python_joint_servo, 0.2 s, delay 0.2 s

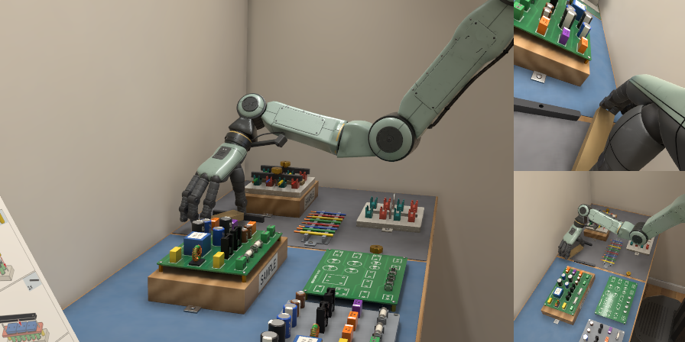R joints 6 29 72 36 -89 -70, 682 62 890, 1 2 -100, 39 92 2, 115, tips 19 -14 147, 27 125 149, 5 125 150, -17 138 141. Torso joints 707. Base. Camera 149 1483 1320, 30 -93 -21, -95 -31 2
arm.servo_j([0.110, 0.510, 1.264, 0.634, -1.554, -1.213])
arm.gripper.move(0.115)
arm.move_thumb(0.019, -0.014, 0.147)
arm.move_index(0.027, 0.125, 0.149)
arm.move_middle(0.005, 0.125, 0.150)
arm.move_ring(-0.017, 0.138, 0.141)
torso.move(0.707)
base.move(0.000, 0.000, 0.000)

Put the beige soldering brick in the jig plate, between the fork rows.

arm.servo_j([0.152, 0.454, 1.521, 0.594, -1.633, -0.982])
arm.gripper.move(0.105)
arm.move_thumb(0.020, 0.013, 0.152)
arm.move_index(0.027, 0.114, 0.152)
arm.move_middle(0.005, 0.117, 0.151)
